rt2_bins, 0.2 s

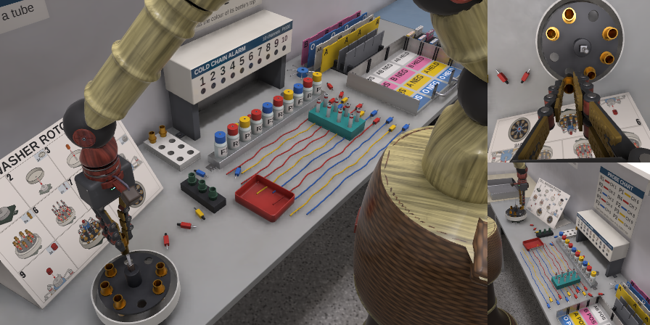R 636 262 156, 0 0 -100, 32 95 0, 15. Base. Camera 175 729 871, 29 -70 -65, -93 -38 0

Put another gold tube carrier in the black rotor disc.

0 128 128 125 128 128 128 239 128 128 128
